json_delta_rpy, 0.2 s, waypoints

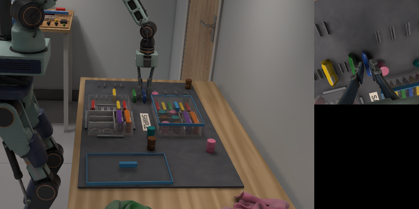R 521 76 57, 0 -1 -100, 100 0 0, 20. Base. Camera 298 -1783 822, 14 90 -41, 99 -12 8

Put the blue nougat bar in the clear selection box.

{"arm": {"position": {"x": 0.1, "y": -0.1, "z": 0.0}, "rotation": {"roll": 0.0, "pitch": -0.1, "yaw": 0.0}, "grip": 0.08}, "base": {"forward": -0.1, "left": -0.2, "turn_left": 0.0}}
